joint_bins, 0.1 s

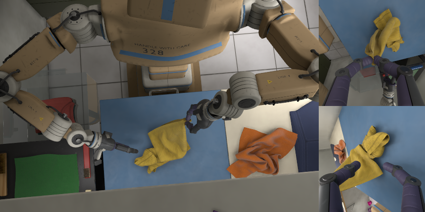R joints 96 60 -120 111 -17 9 -107, 426 -186 919, 29 71 -64, -24 -59 -77, 43, tips 0 -30 146, 0 30 146. L joints 118 20 -93 116 -63 16 5, 339 38 1049, 8 -36 -93, 98 -14 14, 0, tips 0 10 145, 0 -6 144. Torso joints 494. Base. Camera 395 -70 1972, -12 1 -99, 8 100 0

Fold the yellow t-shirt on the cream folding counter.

128 128 128 128 128 128 128 88 128 128 128 128 128 128 130 129 129 128 127 129 128 0 128 128 128 128 128 128 128 128 128 128
